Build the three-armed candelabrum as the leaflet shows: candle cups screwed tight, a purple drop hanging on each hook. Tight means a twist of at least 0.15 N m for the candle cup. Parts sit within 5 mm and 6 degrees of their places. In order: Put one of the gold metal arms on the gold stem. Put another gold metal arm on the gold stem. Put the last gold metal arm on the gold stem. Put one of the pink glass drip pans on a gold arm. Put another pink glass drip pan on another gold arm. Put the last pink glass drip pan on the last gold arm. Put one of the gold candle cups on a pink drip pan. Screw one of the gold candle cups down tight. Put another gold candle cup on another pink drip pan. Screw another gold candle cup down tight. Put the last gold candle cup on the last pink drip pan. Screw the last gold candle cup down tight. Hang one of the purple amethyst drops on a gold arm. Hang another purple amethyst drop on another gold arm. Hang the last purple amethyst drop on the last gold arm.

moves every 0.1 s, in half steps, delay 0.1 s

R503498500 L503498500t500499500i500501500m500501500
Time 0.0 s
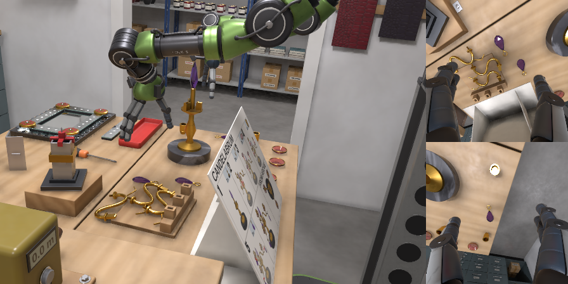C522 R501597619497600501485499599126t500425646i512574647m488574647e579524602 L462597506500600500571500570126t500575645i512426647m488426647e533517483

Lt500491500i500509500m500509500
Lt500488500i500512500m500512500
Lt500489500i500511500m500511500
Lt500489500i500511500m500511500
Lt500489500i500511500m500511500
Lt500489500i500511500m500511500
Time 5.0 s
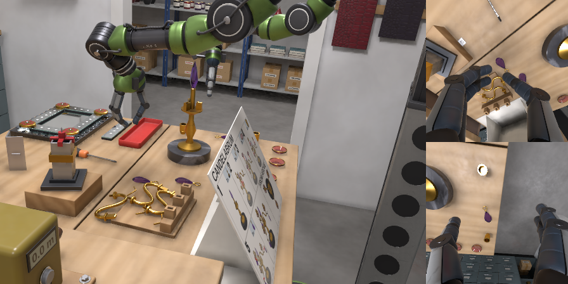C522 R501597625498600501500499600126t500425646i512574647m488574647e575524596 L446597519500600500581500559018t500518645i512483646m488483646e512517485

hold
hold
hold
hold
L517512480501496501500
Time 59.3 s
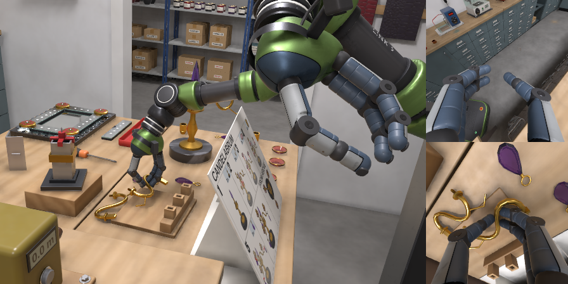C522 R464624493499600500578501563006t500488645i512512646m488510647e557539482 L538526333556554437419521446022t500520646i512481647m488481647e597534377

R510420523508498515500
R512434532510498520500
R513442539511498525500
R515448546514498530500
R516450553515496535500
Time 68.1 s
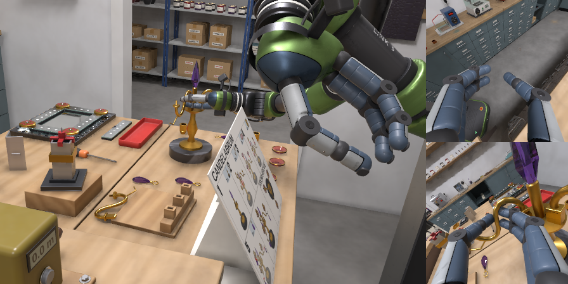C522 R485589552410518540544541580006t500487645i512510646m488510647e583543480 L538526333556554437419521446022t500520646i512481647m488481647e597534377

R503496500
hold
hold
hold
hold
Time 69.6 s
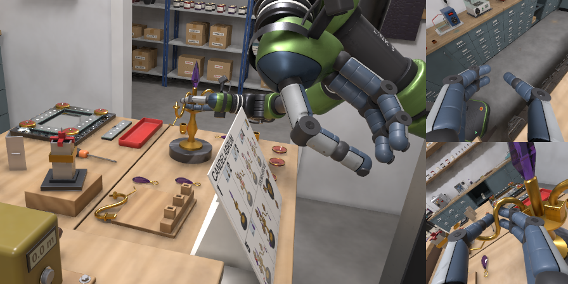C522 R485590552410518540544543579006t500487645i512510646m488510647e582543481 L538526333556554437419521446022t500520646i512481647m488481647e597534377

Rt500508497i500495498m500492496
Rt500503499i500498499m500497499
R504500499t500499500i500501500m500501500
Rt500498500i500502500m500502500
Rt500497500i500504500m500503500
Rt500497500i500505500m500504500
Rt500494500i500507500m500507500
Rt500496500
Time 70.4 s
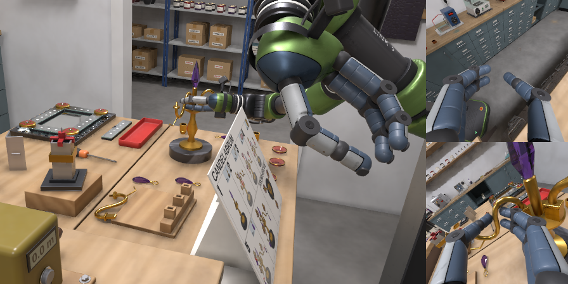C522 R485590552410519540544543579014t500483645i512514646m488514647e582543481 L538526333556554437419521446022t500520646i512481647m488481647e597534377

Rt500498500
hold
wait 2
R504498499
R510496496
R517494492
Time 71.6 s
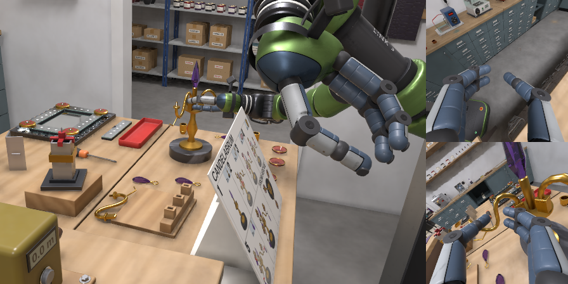C522 R493588549410519540544543579022t500480645i512519646m488519647e586544474 L538526333556554437419521446022t500520646i512481647m488481647e597534377

hold
hold
hold
R503498500
hold
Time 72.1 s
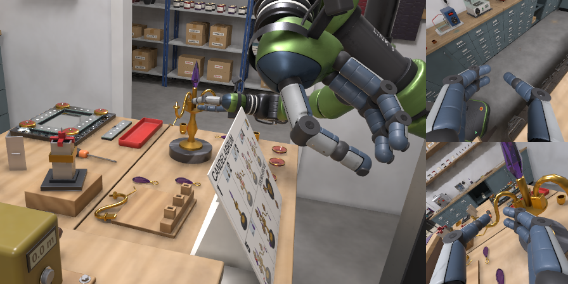C522 R495588548410519540544543579022t500480645i512519646m488519647e587544472 L538526333556554437419521446022t500520646i512481647m488481647e597534377

R499492490500496494500t500502499m500498499
R489484472497488481500t500505498i500497499m500496498
R473470446495480464500t500501500i500499500m500499500
R455456420493472447500t500504499i500497499m500497499
R439448405492468437500t500507498i500495499m500495499
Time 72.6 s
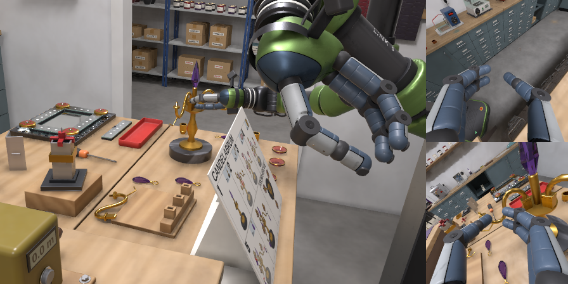C522 R489584538412539528542536583016t500484644i512517646m488516646e590543468 L538526333556554437419521446022t500520646i512481647m488481647e597534377

R421454407488466433500t500509497i500493498m500493498
R406470423485464433500t500498501i500501501m500501501
R387492443480460432500t500494503m500504502
R376508458475458434500t500493503
R372518462474458435500
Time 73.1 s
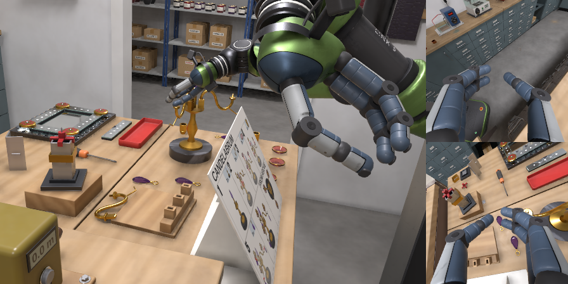C522 R471581524434575503535528589015t500483645i512516646m488516646e578543481 L538526333556554437419521446022t500520646i512481647m488481647e597534377

R379518458475456436500
R392516452478456437500
R409510450480456442500
R433504455484464452500
R456500467489474464500
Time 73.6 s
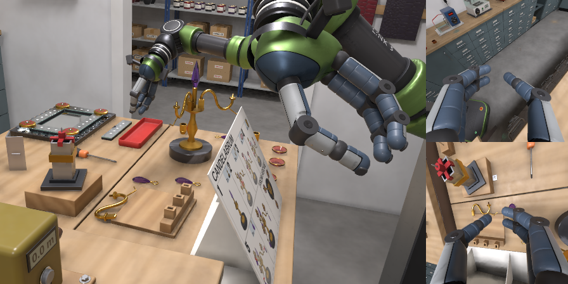C522 R448586514478594473519531593017t500482646i512517646m488516647e540527501 L538527333556554437419521446022t500520646i512481647m488481647e597534377

R480498481495484480500
hold
hold
hold
hold
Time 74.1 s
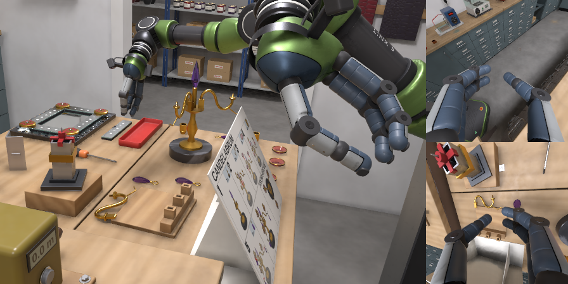C522 R446586512486595471516531594017t500482646i512517646m488516647e532520504 L538526333556554437419521446022t500520646i512481647m488481647e597534377

hold
B499494503
B498483509
B496469517
B495459523
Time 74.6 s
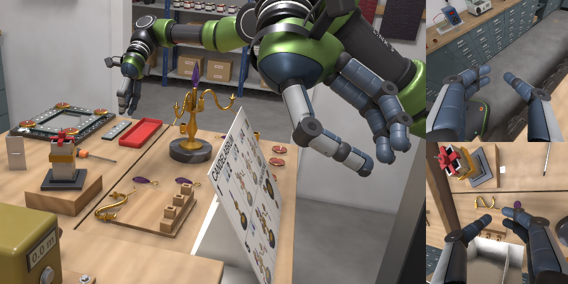C522 R441585512486595471513530594017t500482646i512517646m488516647e528520508 L539527336558555440421521443022t500520646i512481647m488481647e596534382

B494453526
B495454525
B495460522
R505496493500500500500 B496471516
B498484509
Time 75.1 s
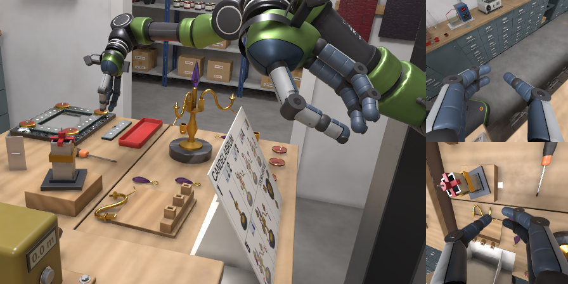C522 R428587519489595469506531595017t500482646i512517646m488516647e515520519 L538526351562554443425521437022t500520646i512481647m488481647e593534399

R511490488
hold
hold
hold
hold
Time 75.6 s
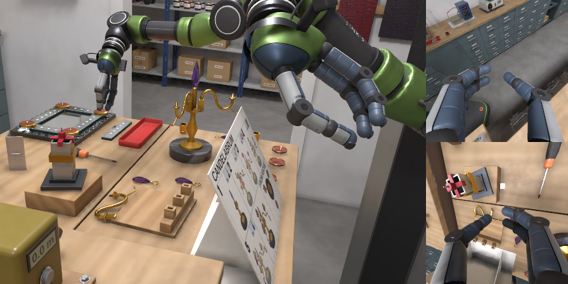C522 R428585517489595470505531595017t500482646i512517646m488516647e514520519 L539527349563554444425521437022t500520646i512481647m488481647e593534400

hold
hold
hold
hold
R506496497 L506502497
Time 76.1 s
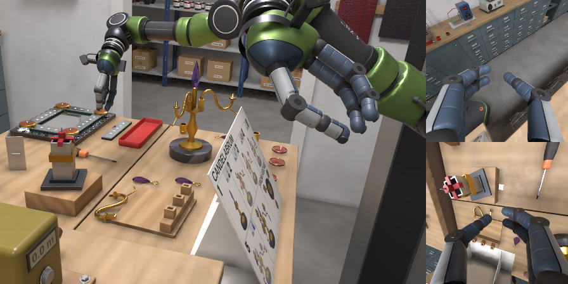C522 R428586518489595470506531595017t500482646i512517646m488516647e514520519 L539527350563554444425521437022t500520646i512481647m488481647e592534400

R503508500e494506503 L503510500e496510501
R503524503e494522503 L503524503e496524501
R501544501e494538503 L501542501e497542500
R503558500e494546503 L501558501e500552500
R501564499e493548501 L501566499e503556500
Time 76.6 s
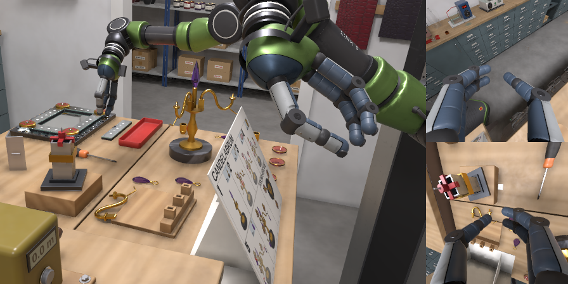C522 R427594518489595470506531595017t500482646i512517646m488516647e513525520 L538534351563554444425521437022t500520646i512481647m488481647e593540400

R503558497e496550501 L504562499e500556500
R504552499e496552501 L506556497e500554500
R504550499e497552500 L504552499e497552500
R504550499e497550500 L504552499e497552500
R503550500e496550501 L503550500e497552500
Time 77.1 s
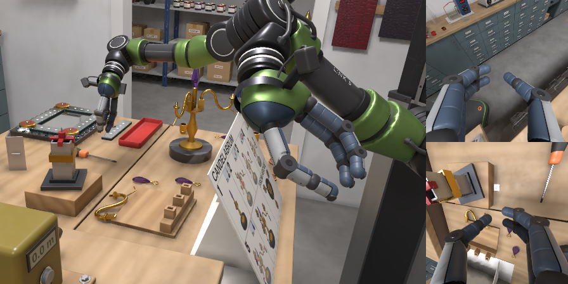C522 R427605518489595470506531595017t500482646i512517646m488516647e513537520 L538545350563554444425521437022t500520646i512481647m488481647e593552400

R503544500e497552500 L503544500e494550500
R503530500e500546500 L503530500e492542500
hold
hold
L504500499
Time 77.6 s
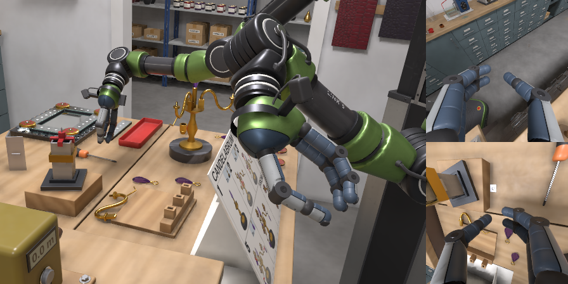C522 R427611518489595470505531595017t500482646i512517646m488516647e513545520 L538551350563554444425521437022t500520646i512481647m488481647e592559400

hold
hold
hold
R511496474507494499500
R523494445517488498500
R535490407527478497500
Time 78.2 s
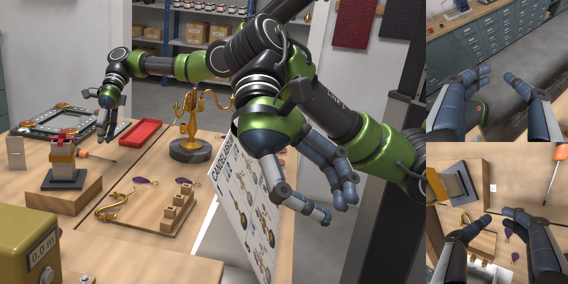C522 R428611517490595471504529595017t500482646i512517646m488516647e515547517 L538551351563554444425521437022t500520646i512481647m488481647e592559400

R540488383533472498500
R540486368537466496500
R536488363537464496500
R534502367536464495500
R534524376530468492500
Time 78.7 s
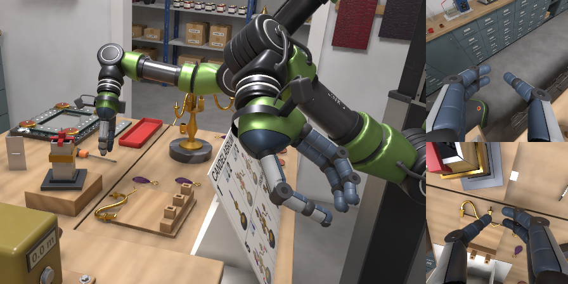C522 R435609492495600494483505598017t500482646i512517646m488516647e521554501 L539551350563554444425521437022t500520646i512481647m488481647e592559400

R535558399522478488500
R534584424514488485500
R529592455
R521580478502500493500
R513550494
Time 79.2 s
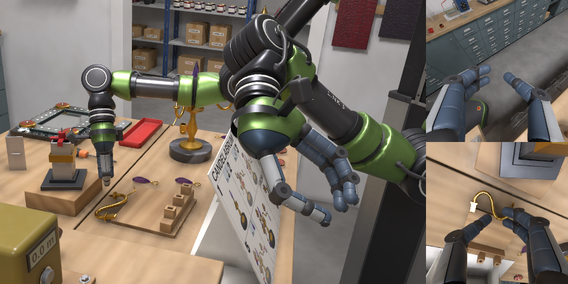C522 R441623475504600507471494596017t500482646i512517646m488516647e520554493 L538551350563554444425521437022t500520646i512481647m488481647e592559400

hold
hold
hold
R504512499
R506528497
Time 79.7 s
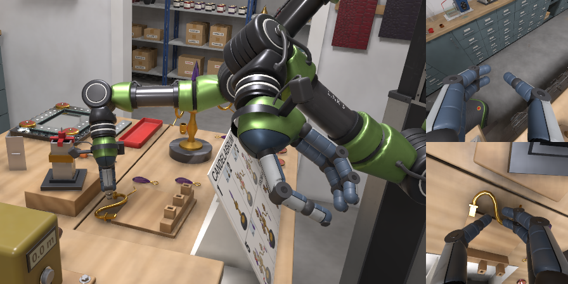C522 R442628474504600507471495596017t500482646i512517646m488516647e520553493 L538551350563554444425521437022t500520646i512481647m488481647e592559400

R506542497500500503500
R504546499
R506544500
R504536502
R504526502
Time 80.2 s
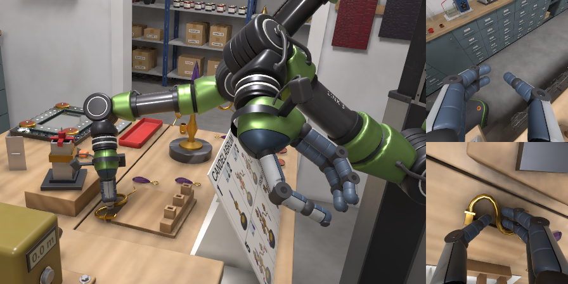C522 R443637474504600507471495596017t500482646i512517646m488516647e518552492 L538551350563554444425521437022t500520646i512481647m488481647e592559400

R503516500
hold
hold
R504504502
Rt500498501
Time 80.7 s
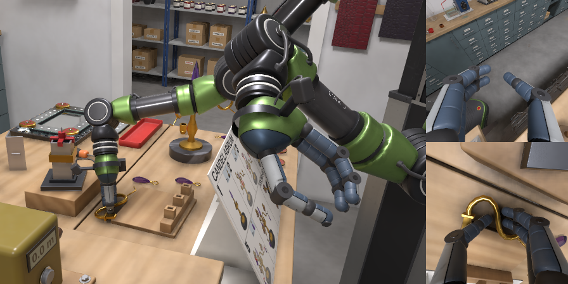C522 R443639474503600506471495596017t500483645i512517646m488516647e517551492 L539551350563554444425521437022t500520646i512481647m488481647e592559400

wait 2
Rt500503501i500497501m500495500
Rt500504500i500496500
Ri500495500m500494500
Rt500505500i500494500m500494500
Rt500505500i500495500m500500499
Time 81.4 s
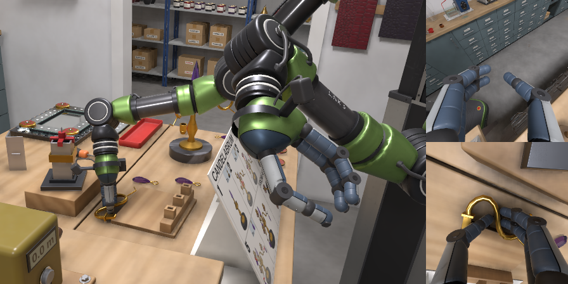C522 R443639474503600506471495596009t500486645i512512647m488511647e517552492 L539551350563554444425521437022t500520646i512481647m488481647e592559400

Ri500495500
Rt500502499i500498499m500497499
Rt500505497i500495497m500493498
Rt500509495i500492496m500490497
Rt500510496i500491496m500491497
Ri500492497
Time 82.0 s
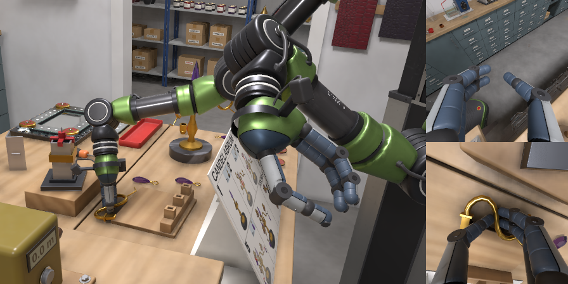C522 R443639474503600506471495596005t500488644i512510646m488509646e517552492 L538551350563554444425521437022t500520646i512481647m488481647e592559400

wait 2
R503494500
R504484502
R503462500
R501436499
R500410494499498501500
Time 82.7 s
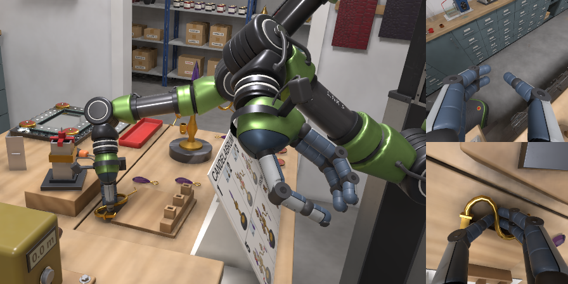C522 R443636474503600507472495596005t500488645i512510646m488509646e519553493 L538551351563554444425521437022t500520646i512481647m488481647e592559400

R499392487499496501500
R491398475496490504500
R484412461494486505500
R474432448492480510500
R468442437491478511500
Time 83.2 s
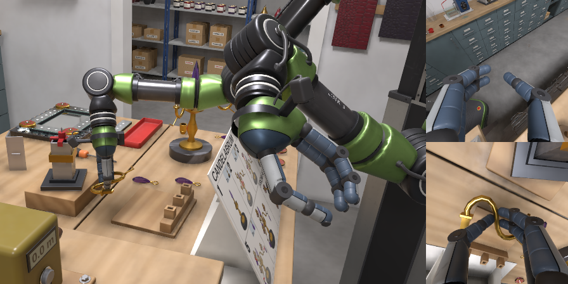C522 R441617470500600504466496594005t500488645i512510646m488509646e521554491 L539551350563554444425521437022t500520646i512481647m488481647e592559400

R464442430489476515500
R460434426486476521500
R460422426484476527500
R463412429484480530500
R467406430487484533500
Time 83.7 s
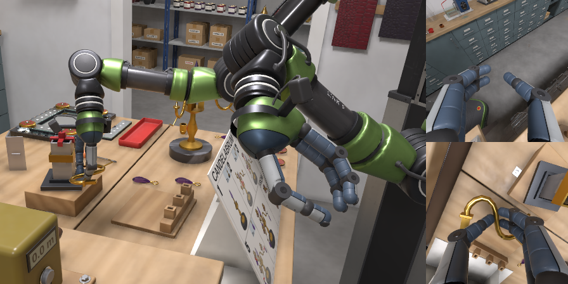C522 R431602454484599493450498586005t500488645i512510646m488509647e517551487 L538551350563554444425521437022t500520646i512481647m488481647e592559400

R470404433490486531500
R474406435493486528500
R475410436494486524500
R479418441496488522500i500493497m500491496
R483428448498490518500
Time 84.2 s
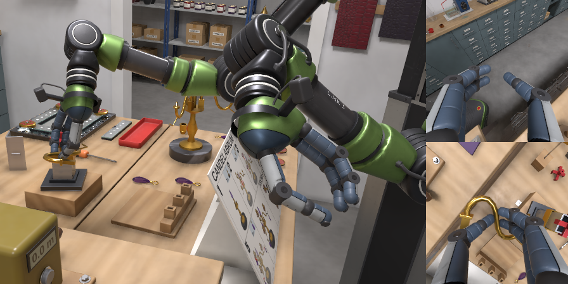C522 R424583440466593485442492581005t500488645i512510646m488509646e515549482 L538551350563554444425521437022t500520646i512481647m488481647e592559400

R489446461498492515500
R496464474498494510500
hold
R502490496500498503500
hold
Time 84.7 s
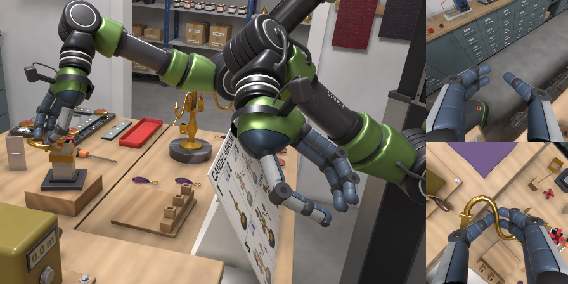C522 R422576434460590483440488579005t500488645i512510646m488509646e514548480 L538551350563554444425521437022t500520646i512481647m488481647e592559400

hold
B500499499
B497496493
R503496500 B492490481
B486482467
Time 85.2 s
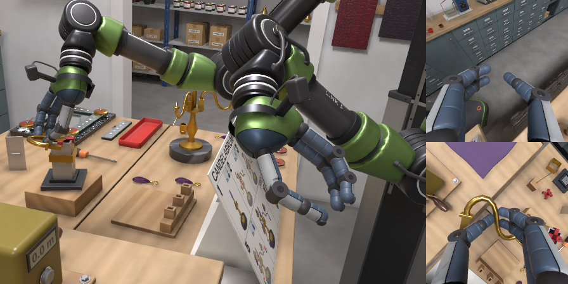C522 R422576440460590484441488580005t500488645i512510646m488509646e515548484 L536552353561554443424521439022t500520646i512481647m488481647e591559403

B480475454
B474469443
B470465433
B467462426
B465460422
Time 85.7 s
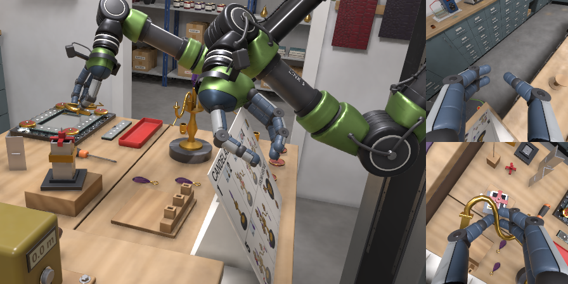C522 R425576503458590493459488591005t500488645i512510646m488509646e525548526 L519551395548554431413521456022t500520646i512481647m488481647e583559431

B464459421
B465460422
B467462426
B470465432
B474470442
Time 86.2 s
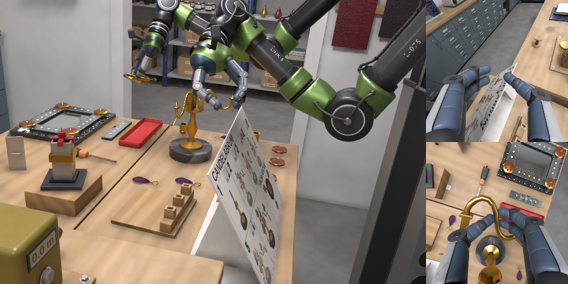C522 R451576586457590505487489598005t500488645i512510646m488509646e551548575 L510551455526554420404521483022t500520646i512481647m488481647e581559467

B479475453
B485482466
B492489479
hold
hold
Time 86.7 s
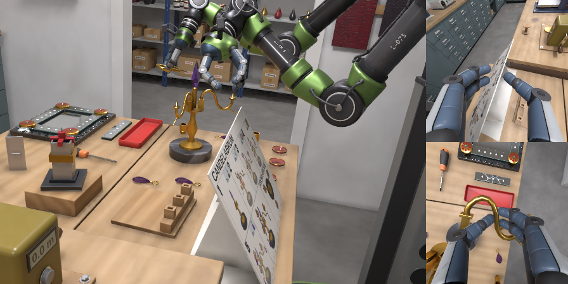C522 R463576608458590509496489599005t500488645i512510646m488509646e564548592 L510551472519554418403521492022t500520646i512481647m488481647e583559482

hold
hold
hold
hold
Rt500508497m500490496
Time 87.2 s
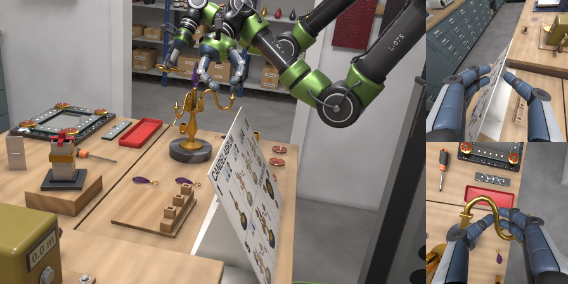C522 R463576607458590509496488599005t500488645i512510646m488509646e564548592 L510551472519554418403521491022t500520646i512481647m488481647e583559482

hold
hold
hold
hold
hold
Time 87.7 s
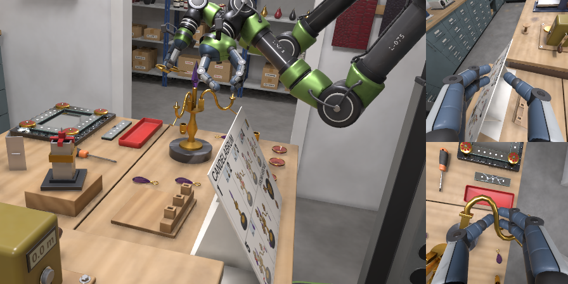C522 R463576607458590509495488599005t500488645i512510646m488508646e564548592 L510551472519554418403521491022t500520646i512481647m488481647e583559482

R504496499500498503500
R504496496500496506500
R506498492499492511500
R508498490499490517500
R511498488497486521500
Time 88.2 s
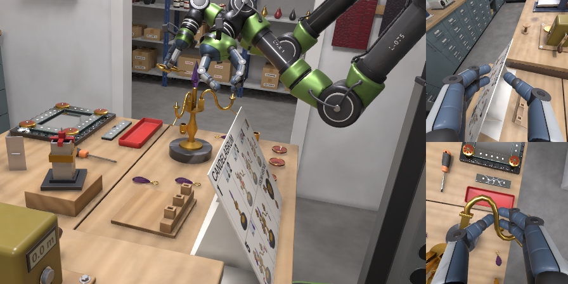C522 R463576606453588507492488599005t500488645i512510646m488508646e566549592 L510551472519554418403521491022t500520646i512481647m488481647e583559482

R514498485497484524500
R515498481496480528500
R515500478497478532500
R517500474497476535500
R519502470497476538500
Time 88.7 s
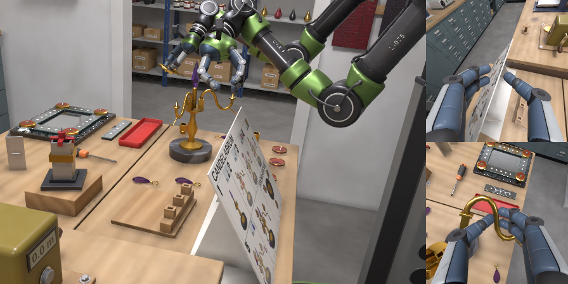C522 R465576603436576497481488597005t500488645i512510646m488508646e575555590 L510551472519554418403521491022t500520646i512481647m488481647e583559482

R520500469495476539500
R522502467495476539500
R521500470494478541500
R521500473494478541500
R518498475494478541500
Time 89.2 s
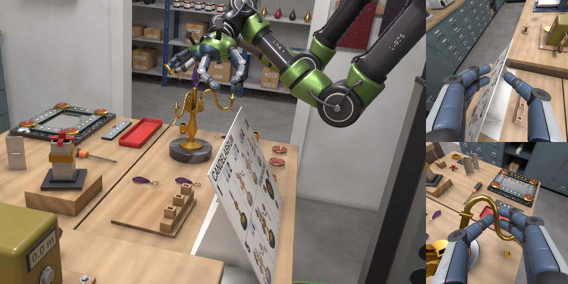C522 R468576596418555482469484594005t500488645i512510646m488508646e586561588 L510551472519554418403521491022t500520646i512481647m488481647e582559482

R518498478492478539500
R517496480492478539500
R518496481491478541500
R515494481492478542500
R515496481494478541500
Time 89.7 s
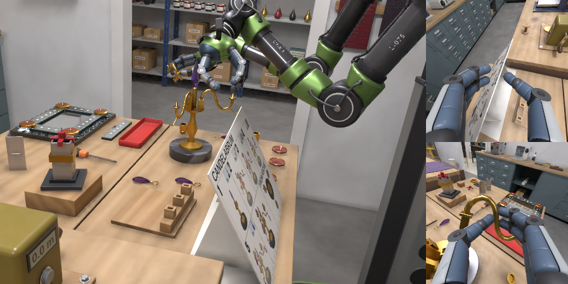C522 R471575592410528466460479589005t500488645i512510646m488508646e591563587 L510551472519554418403521491022t500520646i512481647m488481647e582559482

R514496482494478541500
R514496482494480538500i500494498
R514496482492480536500
R512498484494482532500
R514500485494484529500
